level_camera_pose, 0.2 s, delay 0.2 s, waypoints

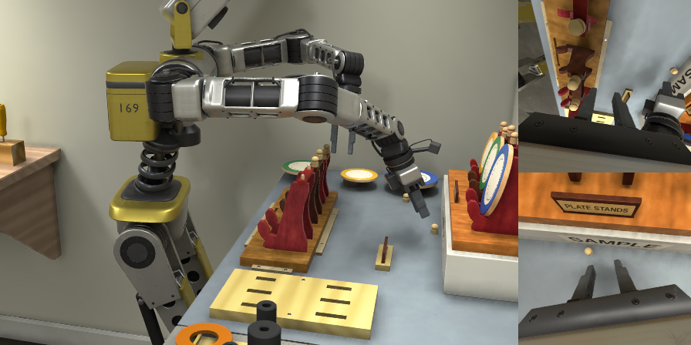R 386 564 1446, 43 90 -3, 6 -6 -100, 35. L 205 442 1539, -8 95 -30, 97 0 -25, 29. Base. Camera 640, 0 31 95, 100 0 0
R597641611543590497506494400035 L551610635492595470597500475029 B500500500

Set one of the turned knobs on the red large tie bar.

R602647620554584496493500400035 L564618655492595470597500476029 B499500500
